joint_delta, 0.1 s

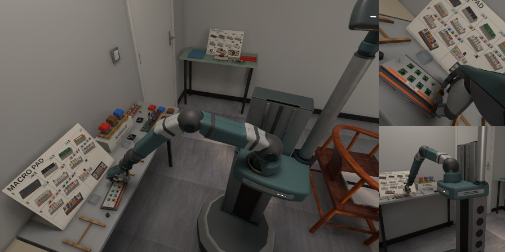R joints 70 63 75 5 4, 311 -654 777, 4 1 -100, 28 -96 0, 12, tips 17 28 107, 18 66 108, 6 43 74. Torso joints 617. Base. Camera 696 -69 1691, -69 -31 -65, -41 91 1

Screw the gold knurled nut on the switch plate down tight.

R492499497498327501t500500500i500501501m500500501 B500500500
